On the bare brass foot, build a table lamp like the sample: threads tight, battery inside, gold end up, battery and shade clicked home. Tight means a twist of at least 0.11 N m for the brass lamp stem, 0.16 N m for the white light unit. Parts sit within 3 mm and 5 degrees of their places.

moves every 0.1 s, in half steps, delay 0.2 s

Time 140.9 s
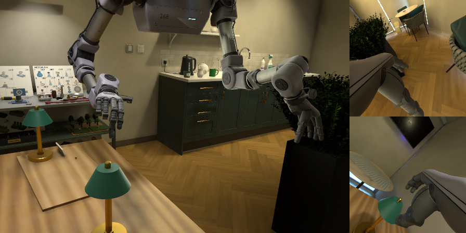C516 R459567436508579439533440427070t515504624i524589626m505589626r489540566l473538559e400523545 L616574460505598481414494450096t515512623i526395624m505394625r484394622l460398603e566536535

done
